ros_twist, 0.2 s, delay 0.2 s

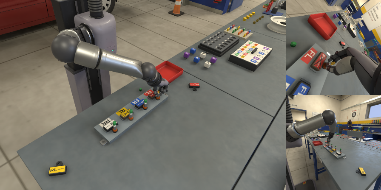R 450 22 905, 0 0 -100, 11 99 0, 10, tips 13 26 105, 20 49 106, 5 48 106, -9 34 56. Base. Camera 852 -548 1524, -49 55 -68, 72 69 4

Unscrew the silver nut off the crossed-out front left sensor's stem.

twist: {linear: {x: -0.002, y: 0.001, z: 0.002}, angular: {x: 0.04, y: 0.02, z: 2.05}}
gripper: {position: 0.000}
thumb: {thumb_x: 0.001, thumb_y: -0.010, thumb_z: 0.004}
index: {index_x: 0.000, index_y: 0.005, index_z: 0.000}
middle: {middle_x: 0.000, middle_y: 0.000, middle_z: 0.000}
ring: {ring_x: 0.000, ring_y: 0.000, ring_z: 0.000}
cmd_vel: {linear: {x: 0.000, y: 0.000}, angular: {z: 0.00}}
